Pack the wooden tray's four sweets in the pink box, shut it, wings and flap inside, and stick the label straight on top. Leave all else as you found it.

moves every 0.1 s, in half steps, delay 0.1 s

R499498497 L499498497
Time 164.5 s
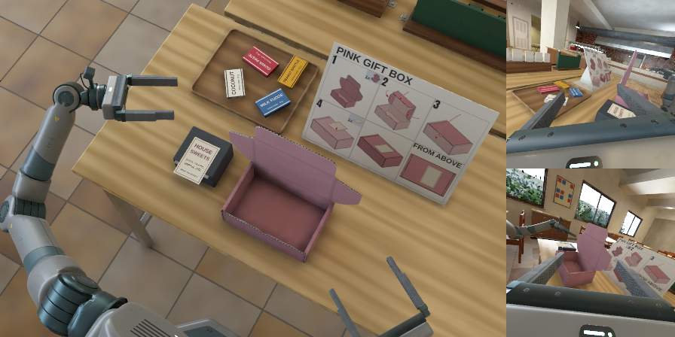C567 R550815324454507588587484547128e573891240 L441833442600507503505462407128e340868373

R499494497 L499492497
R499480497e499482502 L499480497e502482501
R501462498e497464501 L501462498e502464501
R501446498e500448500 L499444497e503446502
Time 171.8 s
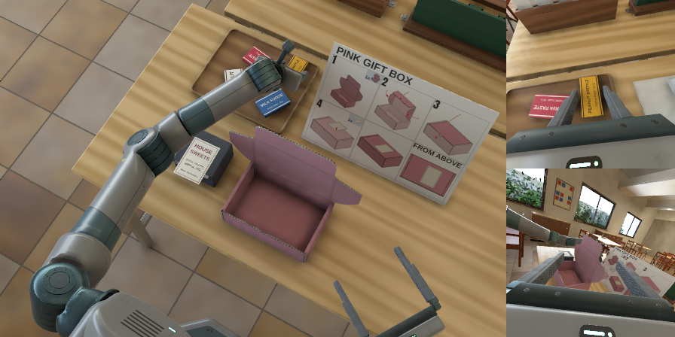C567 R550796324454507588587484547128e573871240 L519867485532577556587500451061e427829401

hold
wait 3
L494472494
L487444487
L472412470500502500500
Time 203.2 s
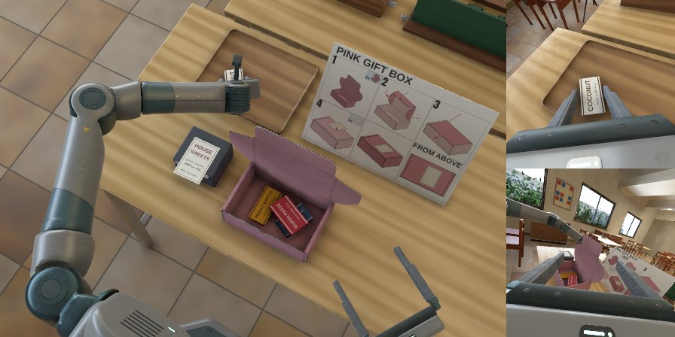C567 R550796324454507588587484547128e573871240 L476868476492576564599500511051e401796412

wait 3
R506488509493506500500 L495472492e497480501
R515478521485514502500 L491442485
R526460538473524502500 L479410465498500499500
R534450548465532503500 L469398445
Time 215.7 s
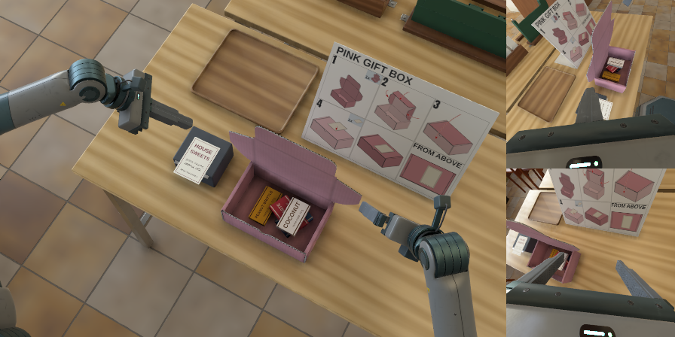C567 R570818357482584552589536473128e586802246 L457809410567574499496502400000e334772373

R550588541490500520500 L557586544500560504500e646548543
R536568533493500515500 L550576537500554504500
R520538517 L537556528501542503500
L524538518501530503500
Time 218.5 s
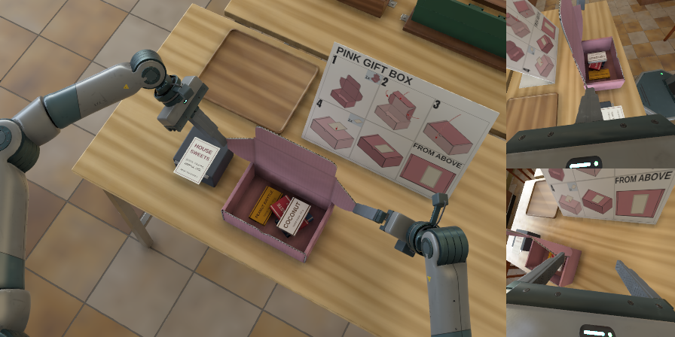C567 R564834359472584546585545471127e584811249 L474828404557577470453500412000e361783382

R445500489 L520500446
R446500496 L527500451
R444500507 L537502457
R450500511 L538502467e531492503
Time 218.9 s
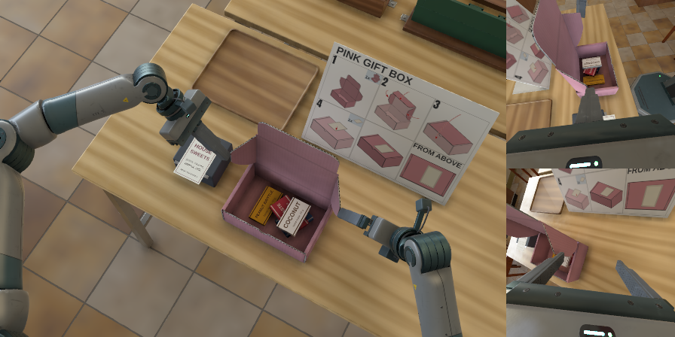C567 R556834357471584546585545471128e584812248 L477828397557577470453500412000e361783382

R492500497496502502500 L519500486e518496502
R537498479491504506500 L491498506
R574492466486508510500 L474498519
R587486468482512513500 L472498522
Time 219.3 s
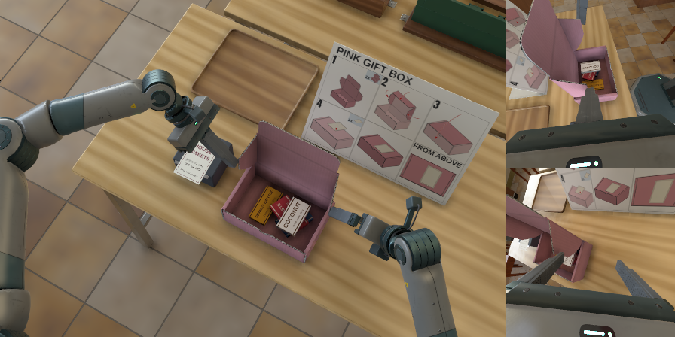C567 R554834357470584545584546470128e584811249 L480828394557577470453500412000e363782382

R581478495476518515500 L480496516
R567470526472522518500
R528466556468524520500
R492464576469524518500
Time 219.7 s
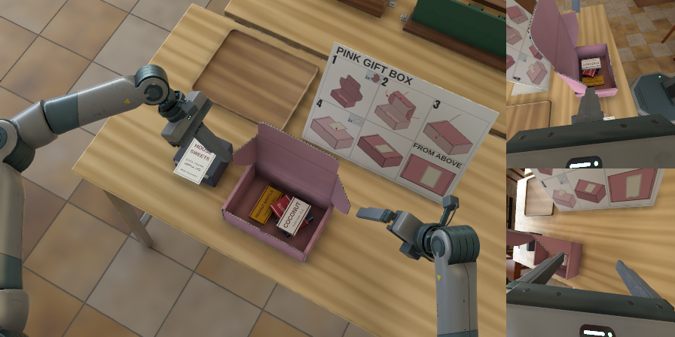C567 R568832356466586537576549457128e584807253 L477828397557577470453500412000e361783382

R447462580470524517500
R414462576474522514500
R402464572482516510500
R406470568489510510500
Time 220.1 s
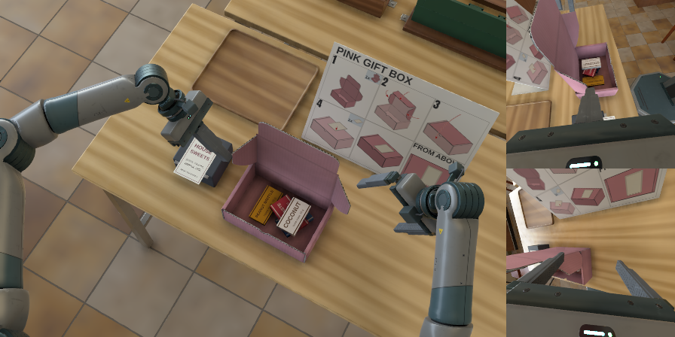C567 R563826368460588526563547439128e577800273 L477828397557577470453500412000e361783382

R419476564495506508500
R427480555497506508500
R429488526492516509500
R431496496487526509500 L500498496
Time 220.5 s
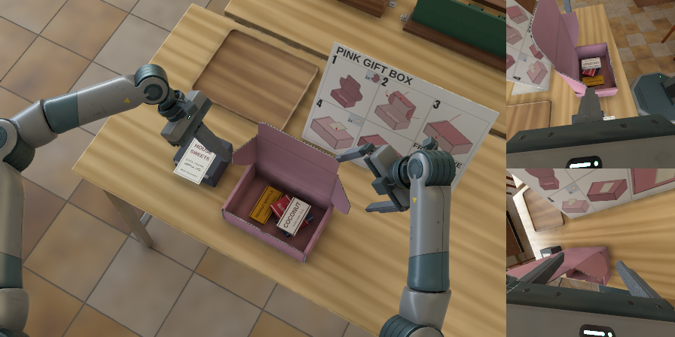C567 R548822380457587523557547433128e569796286 L477828397557577470453500412000e361783382

R437500483487526509500 L506498487
R444500488491520506500 L515498481
R448500500492514505500 L525498476
R449498510 L532498473
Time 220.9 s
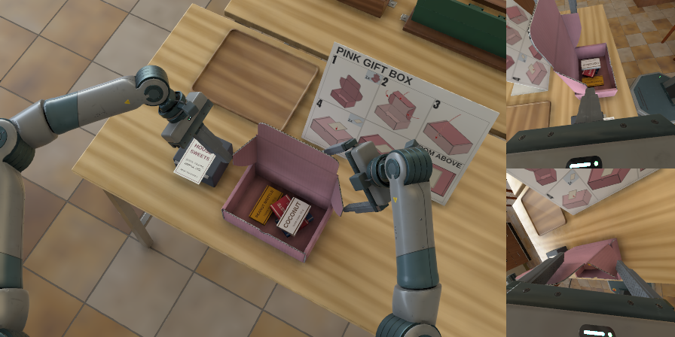C567 R537821380456587524545544423128e569798286 L477828396557577470453500412000e361783382

R451498514 L538498474
R455498514502498501500 L538498477
R470498509 L530498483
R483498504
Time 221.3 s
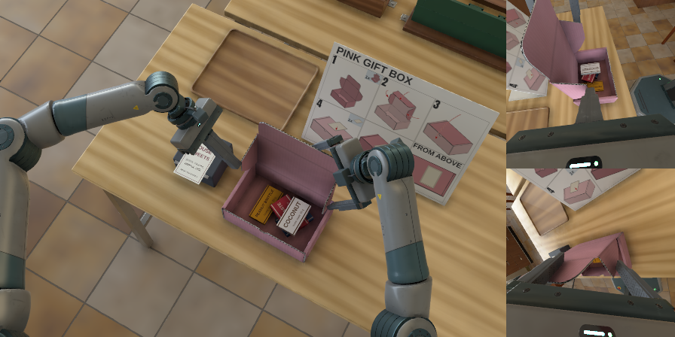C567 R529821382456587523543543420128e566799289 L483828392557577470453500412000e365782382

hold
hold
hold
hold
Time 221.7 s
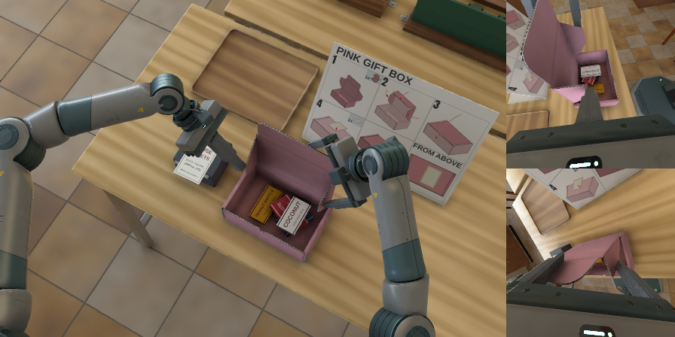C567 R528821382456587523543543421128e566799290 L485828391557577470453500412000e367782382

R497496498503496499500 L502498501500502500500
R494496494507494497500 L502498504500504500500
R485500483510488495500 L499506494500504500500
R476508468513480494500 L490518479
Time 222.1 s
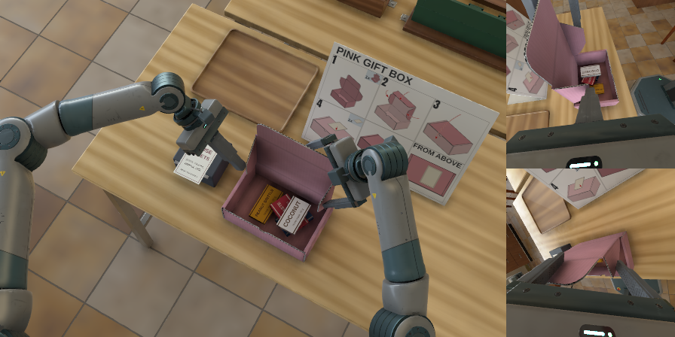C567 R527822382456587524545544422128e566799289 L486828391556577469452500412000e368782382

R464520453514474493500 L479534463
R458532443514470493500 L474548455e468520498
R456544443514470493500 L474558455
R459556445512470493500 L476564459
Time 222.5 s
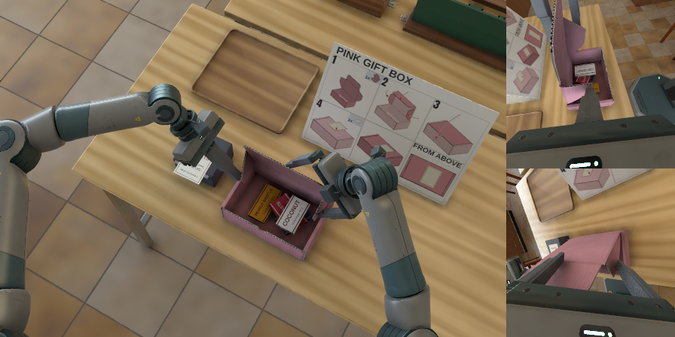C567 R522824375456586526557549434128e569803284 L483834386556577469451500413000e364784382

R465562454510474492500 L483566468
R475562465506476490500 L483560478
R496538481506470483500 L468542491
R516514494507462474500 L448514500500498500500
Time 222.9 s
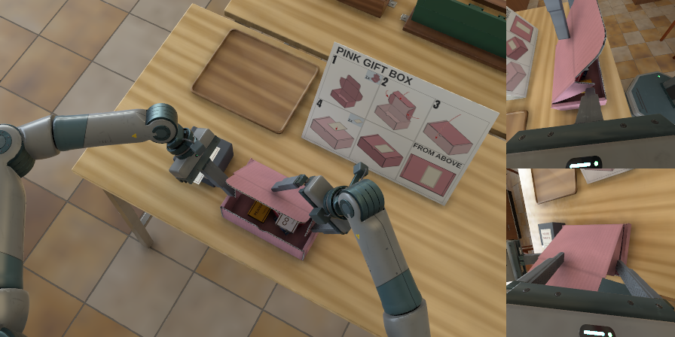C567 R516834367456586525569550448128e572811278 L479845381556577469451500413000e359789382

R526498504508456469500 L437478491501488498500
R526494512509454470500 L438450475501474498500
R521496518511454476500 L450430456499464497500e418446476
R514502523513452480500 L464422444499458497500e431432475
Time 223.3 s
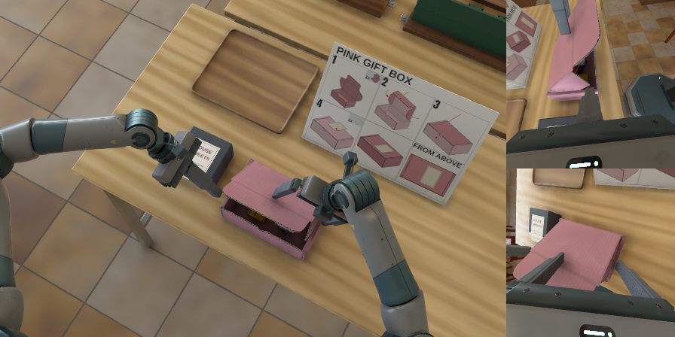C567 R520834369465592520587540470128e571807281 L470842379559576474460501409000e348788380

R507506530515450484500 L474420441498458499500
R498510537519448489500 L478418438498456499500
R490514541520452494500 L477418440498456499500
R482516543523456501500 L480420438499456497500
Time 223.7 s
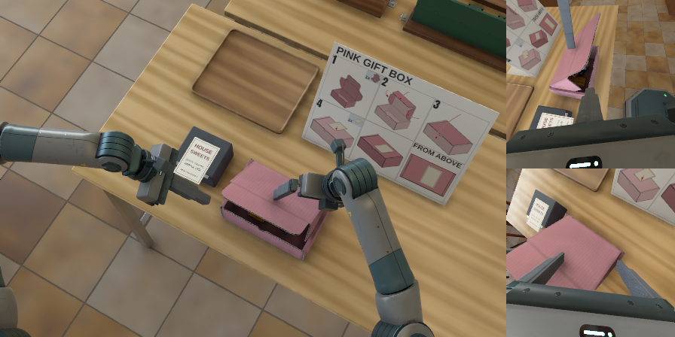C567 R521835374467593518594534500128e567805286 L465828369565576490484501401000e337776375

R475518543525462506500 L496426436499456497500
R469522544527468510500 L519436434499458497500
R464524546528474516500 L555456433498462499500
R459526545528482523500 L586476436498466499500e634440524
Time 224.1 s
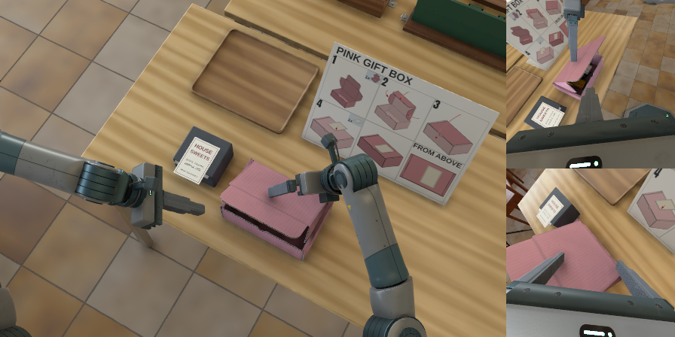C567 R517838382458588522590536526128e564809289 L465816358566575507510501400000e336765372

R454528542525492528500 L605496444498474499500e657452525
R452528538522500533500 L610506454499480497500e657466517
R452526531515510536500 L593512469499488497500e630490512
R455522521508516536500 L568514482
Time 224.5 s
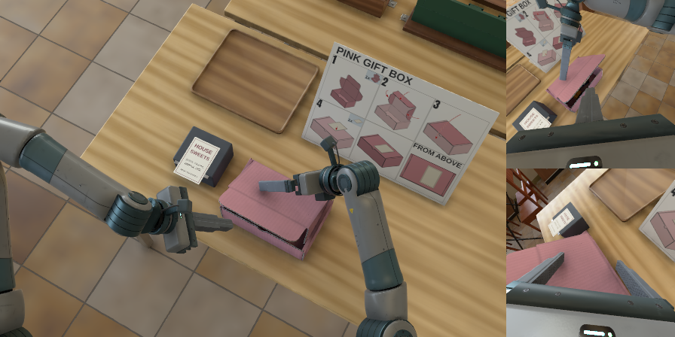C567 R510843389443576531581546537128e562818289 L482816350564575517525500403000e360755376

R468514513503514525500 L539510491
L517504496500498500500
R493502500
hold
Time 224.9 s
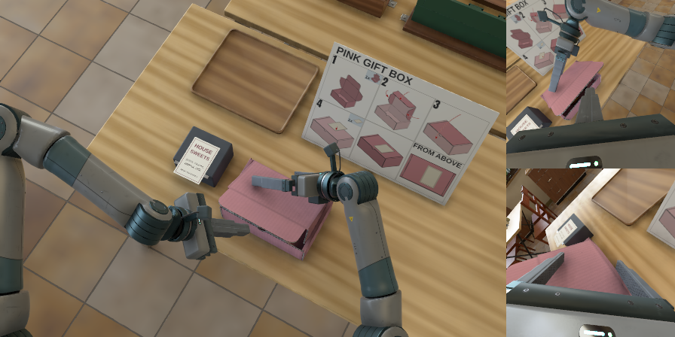C567 R505846392435567536576556532128e560827287 L489817348564575518527500404000e372756377

R499500497
hold
R494500498497500501500 L498502506
R487500501494504501500 L501506517
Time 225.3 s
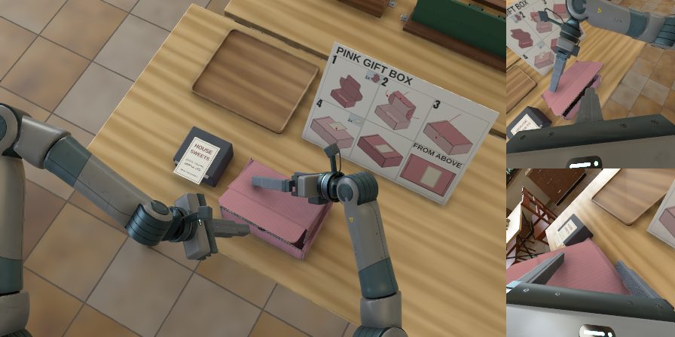C567 R505846392435567537576557532128e560827286 L489817348564575518527500404000e373755377

R485500502493506503500 L503512525
R486498500 L505514525
R492498497497502501500 L505516518
L503518507
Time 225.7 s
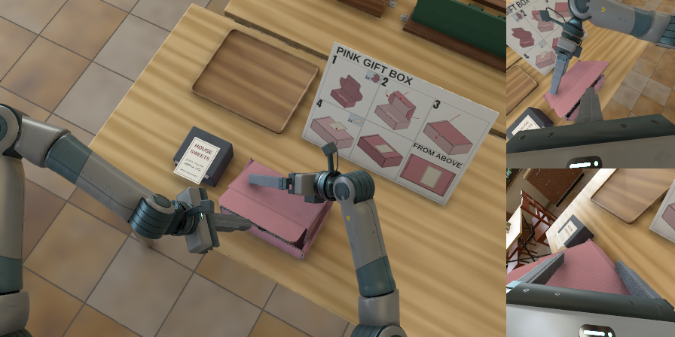C567 R503846392435567536576559528128e560827287 L490819353564575518527500404000e372758378

L498524496
L495534492
L494544491e510528506
L494554491e512532508
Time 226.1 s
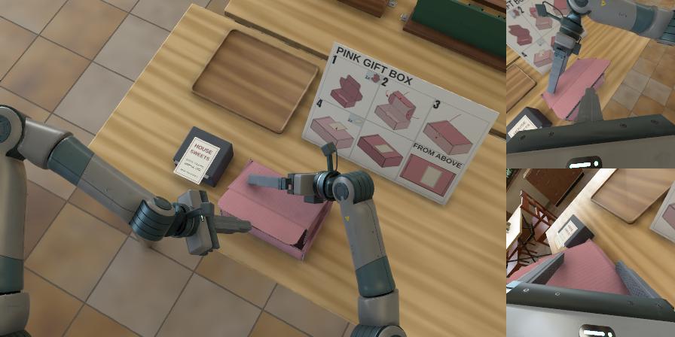C567 R503846392435567536576559528128e559827287 L490823352565574518527500404000e372761379

L498560496
L501564503
L507566514
L514564523
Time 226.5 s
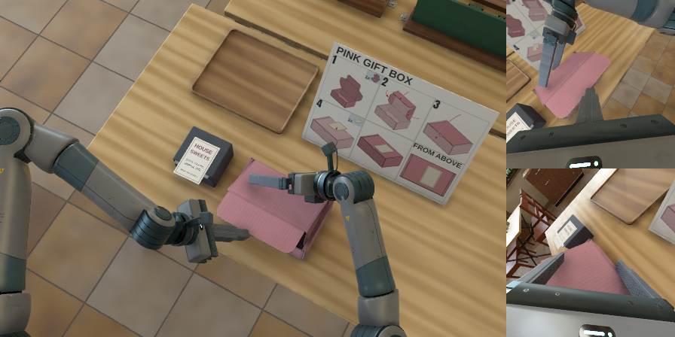C567 R503846392436567537576558529128e559827288 L488833350564575517526499404000e373766380

L518560531e511550509
L520552536e507540507
R494498494 L524542541e508534505
L522532543e507528504
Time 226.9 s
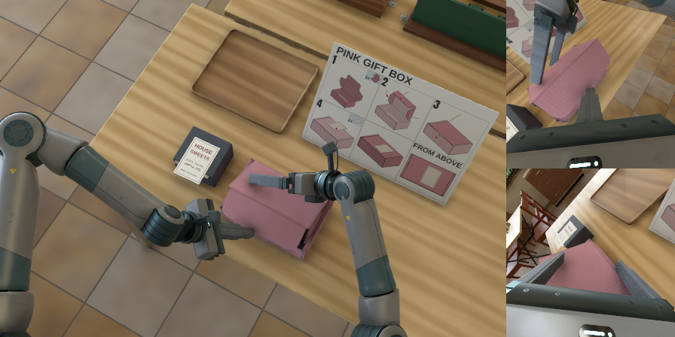C567 R503846392435567536576559528128e560827287 L492844356564575517527499404000e375776382

L520520536e505518503
L511510524e504508500
hold
hold
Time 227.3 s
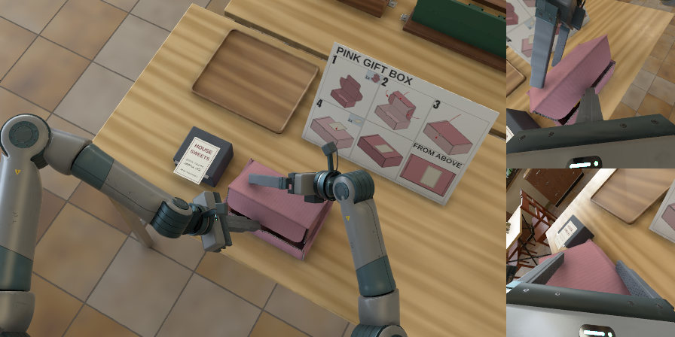C567 R503846392435567536576559528128e560827287 L495847360564575517527499404000e375778382

hold
hold
R496500495503498499500 L501498503
R495500492507494497500 L501500503501498498500
R497502486512486493500 L502504501
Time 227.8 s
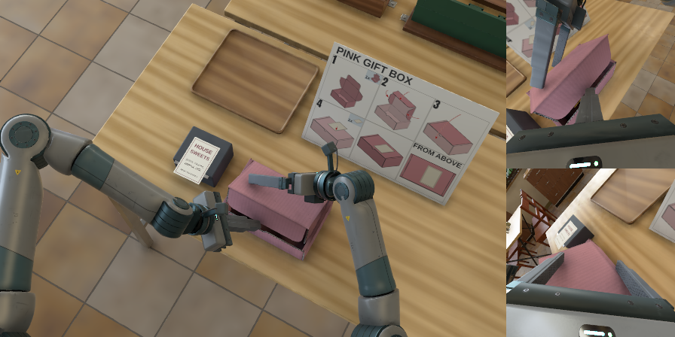C567 R503846392435567536576559528128e560827287 L495847361564575517527500404000e375778382

R497506482516480489500 L500504500
R497512479520476487500 L498504499
R497514479524474485500 L497504498
R498516477525472483500 L489496491
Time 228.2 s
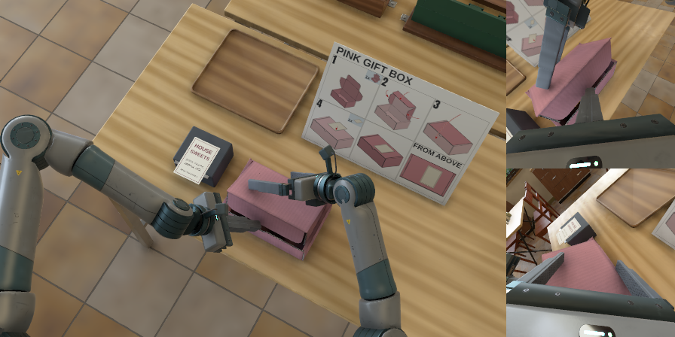C567 R503846390434566536575553540128e560828286 L495848361564574518527499404000e376779382

R500516478525472483500 L480486483
R501518479529470481500 L468470475
R504518479531468482500 L456460469e473470494
R506518480532468480500 L449452468
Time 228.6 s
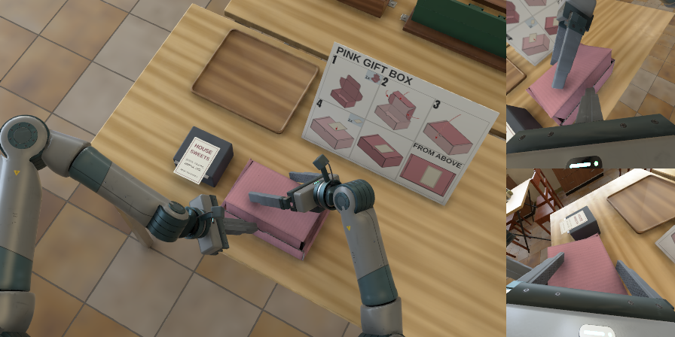C567 R503848387434566536571539558128e562830283 L492847358565574518527500404000e374779382

R507516481531468482500 L449450472
R507514485527472484500 L464464482
R506514490522478488500
R504512493514486493500 L493494496
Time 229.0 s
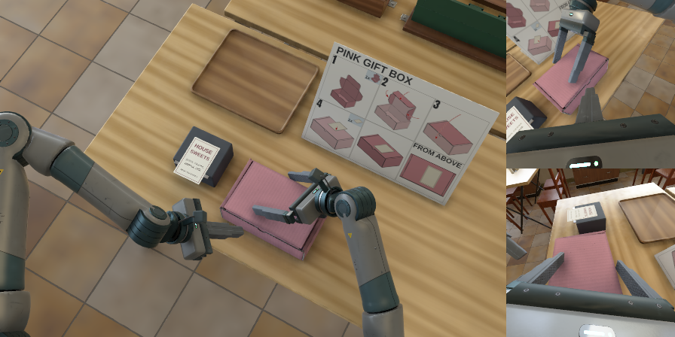C567 R504851384435567536562520576128e563832280 L484839354565574519528500404000e367773381

R503512495
L499498497
R501502498
R499488502
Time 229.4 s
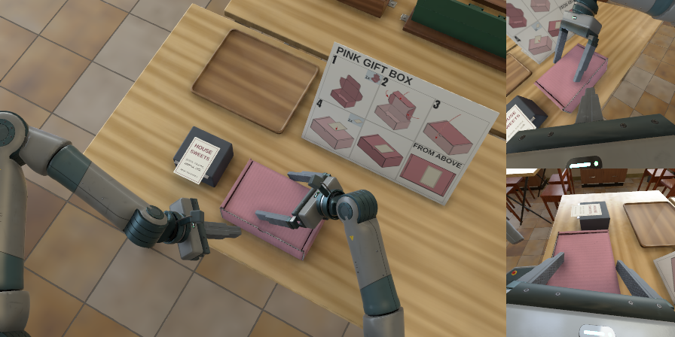C567 R505852383434566536558514581128e563833279 L483838354565574518527500404000e367773381

R501468503
R501442506
R502428504501500498500
R500444500
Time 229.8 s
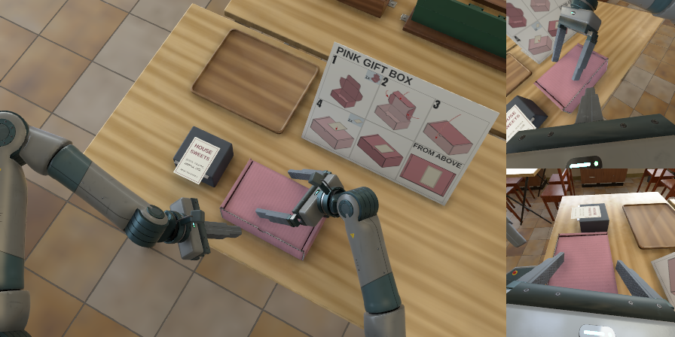C567 R505848384434567536558514581128e563831280 L483839354565574518527500404000e367773381

hold
R498490499
hold
hold
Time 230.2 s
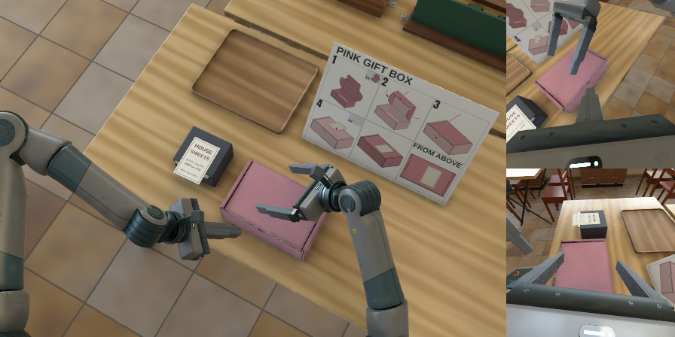C567 R505842384435567536558513581128e564827282 L483838354565574518527500404000e367773381

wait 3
L499498497
hold
hold
R523492486502496494460 L492502512507506500532
R550488470505490489460 L484508528515512498500
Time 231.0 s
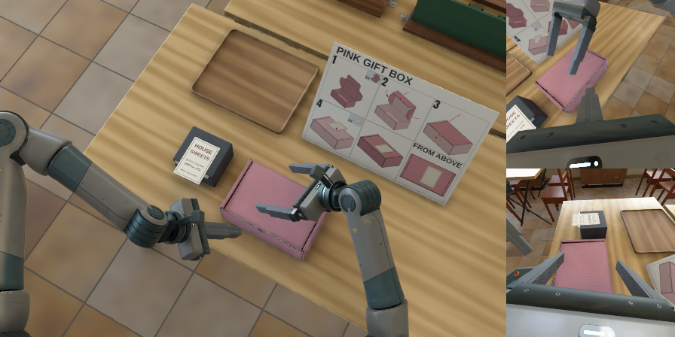C567 R505842384435567536558513581128e564827282 L483838354565574518527500404000e367773381

R581480455506486483460 L470514550528522497500
R595478444508482479460 L458520566537530495500e417520489
R590476448507484481460 L447522575546534494500
R571480460505486484462 L439524577552536493500
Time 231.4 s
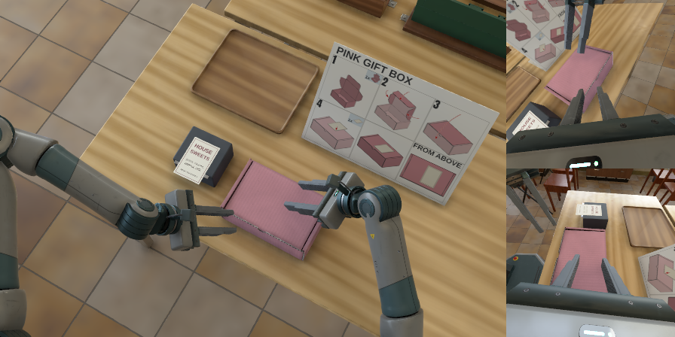C567 R519839377439572533552504585044e569823277 L479841363569570521514516402032e358775381

R542488475 L434522574555534492500
L430522569558534492500
L427520562559530490500e379576459
Re498498503 L425520554559528490500e379590449
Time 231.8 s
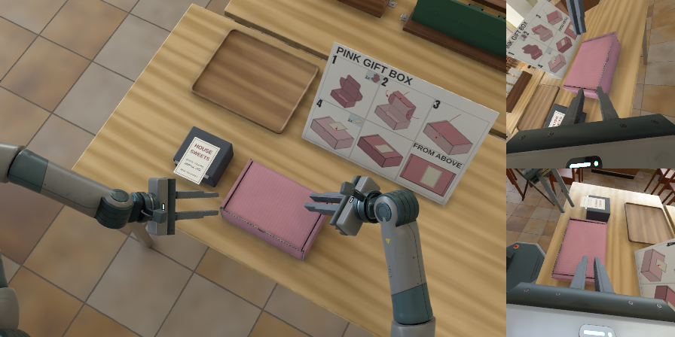C567 R526837373441574532548500588016e572820273 L468845375577558527496546411032e339782376

L433516542551522490500e394588447
L444512533543518492500e410582447
L453508525538516493500e423584446
L455508521535514494500e432588443
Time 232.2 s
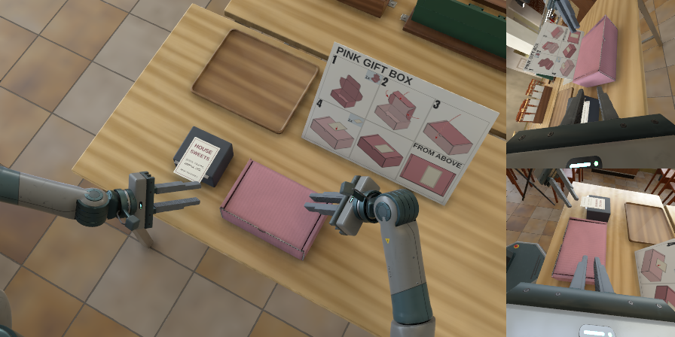C567 R526837373441574532548500588016e572820273 L457848383583545532489570430032e320796368

L454506520533514493500e434588436
L453506522534514491500e438574437
L453506522534514491500e444562438
L450508523537516490500e449552439
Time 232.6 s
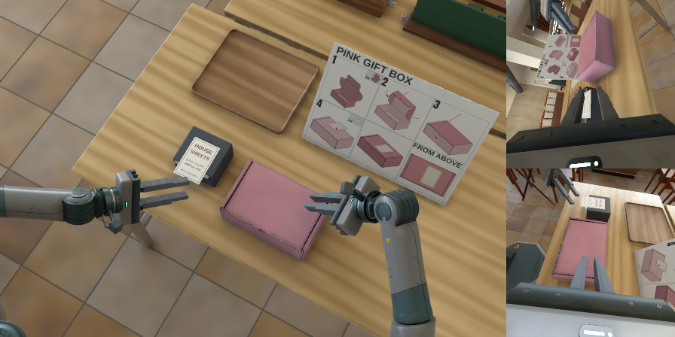C567 R526837373441574532548500588016e572820273 L448850387588534532486585449032e305812355

L446508522539518491500e452546438
L448508522539516491500
L459504516530512493500
L473504509520508494500
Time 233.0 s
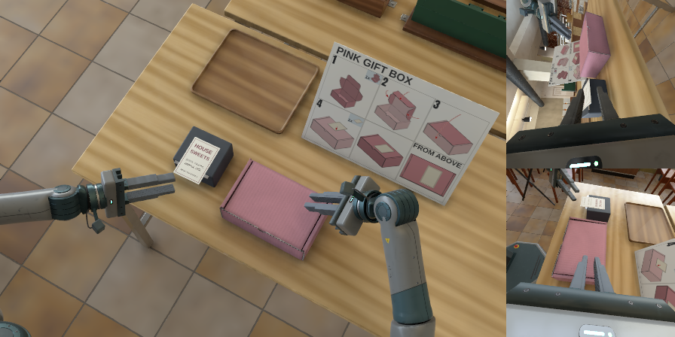C567 R526837373441574532548500588016e572820273 L440851391593523529486594469032e298819345

hold
hold
hold
hold
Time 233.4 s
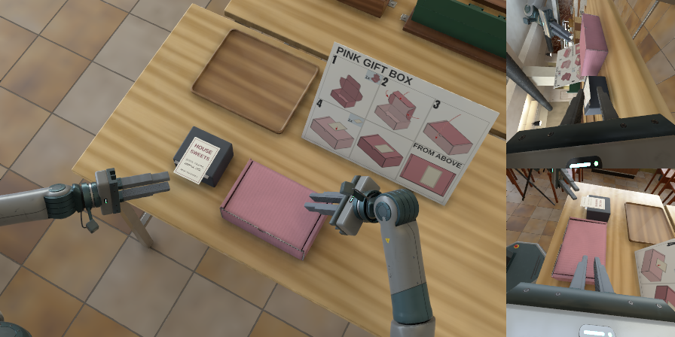C567 R526837373441574532548500588016e572820273 L438852392594520529487596474032e297820344

hold
hold
R502498497
R502500497
L502498497
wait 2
